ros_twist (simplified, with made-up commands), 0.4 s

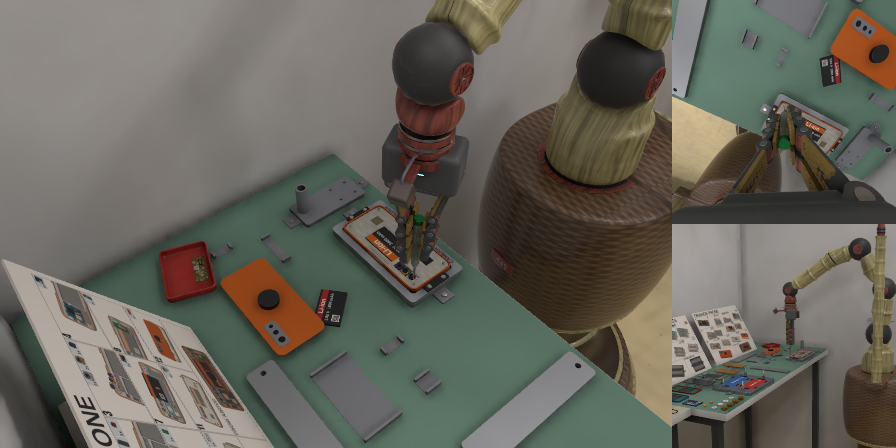R 491 87 954, 0 0 -100, 60 -80 0, 10. Base. Camera 843 512 1567, -33 -61 -72, -86 51 -4

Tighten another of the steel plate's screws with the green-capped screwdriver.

twist: {linear: {x: -0.020, y: -0.004, z: 0.003}, angular: {x: 0.01, y: -0.02, z: 2.04}}
gripper: {position: 0.000}
cmd_vel: {linear: {x: 0.000, y: 0.000}, angular: {z: 0.000}}
